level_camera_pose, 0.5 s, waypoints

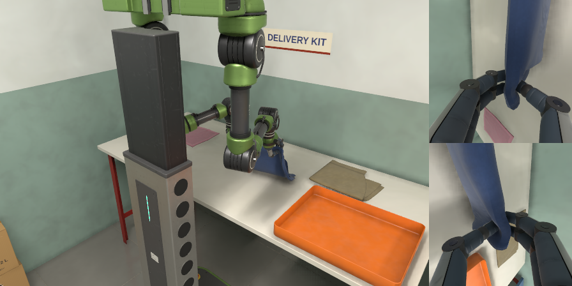R 290 723 1424, 46 72 53, 47 -70 54, 3, tips 0 -10 141, 12 11 145, -12 10 147. L 137 722 1554, 46 71 53, -46 70 -54, 2, tips 0 24 143, 12 5 144, -12 5 144. Base. Camera 1704, -1 43 90, 100 2 0
R573681606546572553547430554003t500500500i500500500m500500500 L534680638546571553454570446002t500500500i500500500m500500500 B500500500

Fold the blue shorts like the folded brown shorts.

R571682605546572553547430554000t500518491i500485492m500478489 L533681637546571553454570446000t500480492i500514491m500514491
